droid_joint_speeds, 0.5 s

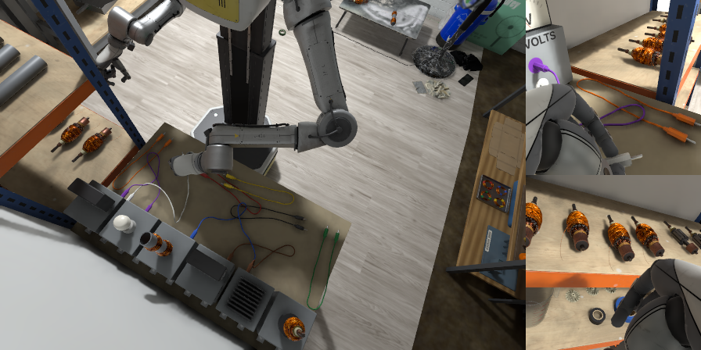R joints -34 11 -12 134 -12 -64 49, 327 -329 847, 12 17 -98, 82 -57 0, 13, tips 16 30 122, 18 72 124, 7 47 80, -11 44 71. L joints 28 50 -61 113 64 -36 24, 473 93 853, -35 -39 -85, -75 66 1, 0, tips 18 -40 122, 19 -63 123, 7 -48 68, -11 -46 61. Torso joints 841. Base. Camera 739 484 1720, -38 -13 -92, -49 87 8

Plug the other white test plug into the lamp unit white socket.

[0.00, 0.00, 0.00, 0.00, 0.00, 0.00, 0.00, 0.87, 0.000, 0.000, 0.000, 0.000, 0.000, 0.000, 0.000, 0.000, 0.000, 0.000, 0.000, 0.000, -0.28, -0.12, 0.29, 0.17, -0.71, -0.23, 0.75, 1.00, 0.002, -0.019, -0.009, 0.004, 0.018, -0.010, 0.000, -0.002, 0.000, 0.000, -0.002, -0.002, 0.000, 0.000, 0.000, 0.000]
